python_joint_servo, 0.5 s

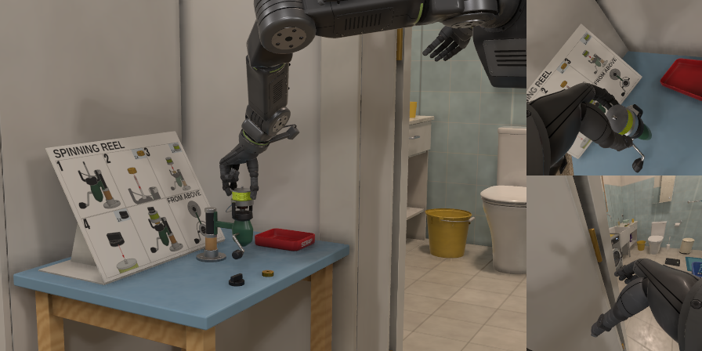R joints 134 34 -132 139 -136 75 2, 491 -103 460, 59 47 -66, 64 -77 2, 81, tips 13 -10 103, 18 89 104, 3 90 105, -11 90 102, -24 88 86. L joints 80 68 -117 95 34 -35 79, 519 398 160, 0 0 -100, -98 -22 0, 57, tips 13 -4 105, 20 -73 106, 5 -74 106, -8 -34 55, -17 -33 50. Torso joints 849. Base. Camera -831 1138 437, 85 -50 -16, -51 -86 0
right.servo_j([2.341, 0.591, -2.297, 2.431, -2.379, 1.312, 0.043])
right.gripper.move(0.081)
right.move_thumb(0.013, -0.010, 0.103)
right.move_index(0.018, 0.089, 0.104)
right.move_middle(0.003, 0.090, 0.105)
right.move_ring(-0.011, 0.090, 0.102)
right.move_little(-0.024, 0.088, 0.086)
left.servo_j([1.392, 1.187, -2.044, 1.666, 0.599, -0.606, 1.374])
left.gripper.move(0.057)
left.move_thumb(0.013, -0.004, 0.105)
left.move_index(0.020, -0.073, 0.106)
left.move_middle(0.005, -0.074, 0.106)
left.move_ring(-0.008, -0.034, 0.055)
left.move_little(-0.017, -0.033, 0.050)
torso.move(0.849)
base.move(0.000, 0.000, 0.000)

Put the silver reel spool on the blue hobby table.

left.servo_j([1.392, 1.187, -2.044, 1.667, 0.597, -0.607, 1.376])
left.gripper.move(0.041)
left.move_thumb(0.012, -0.012, 0.105)
left.move_index(0.020, -0.066, 0.106)
left.move_middle(0.005, -0.063, 0.106)
left.move_ring(-0.008, -0.034, 0.054)
